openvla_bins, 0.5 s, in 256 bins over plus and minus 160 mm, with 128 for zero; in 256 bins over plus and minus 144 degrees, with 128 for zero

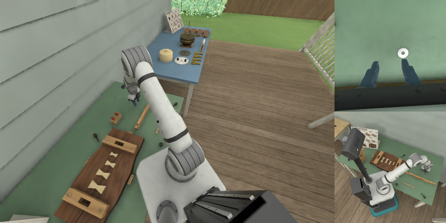R -259 -76 946, -1 59 81, 32 -77 56, 45. Base. Camera 777, 0 -59 -81

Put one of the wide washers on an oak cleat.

131 115 146 128 128 128 104 128 128 128
